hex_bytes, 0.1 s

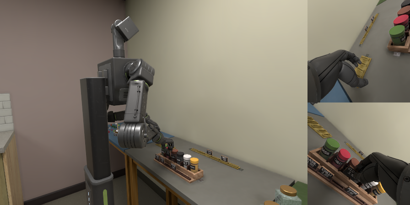R 77 408 977, 20 97 13, 80 -24 55, 0, tips 13 34 103, 21 44 106, 6 44 105, -8 34 51, -15 29 52. L -14 384 1276, 0 100 0, -100 0 -7, 45, tips 13 -10 105, 20 -68 105, 6 -68 106, -9 -34 55, -18 -33 50. Base. Camera 1341, 0 11 99, 100 3 0

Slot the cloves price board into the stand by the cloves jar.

8017E686A8227FE800FFF800800800800800800800800800800800800800800800800800800800800800704800800800800800800800800800800800800800800800800800800
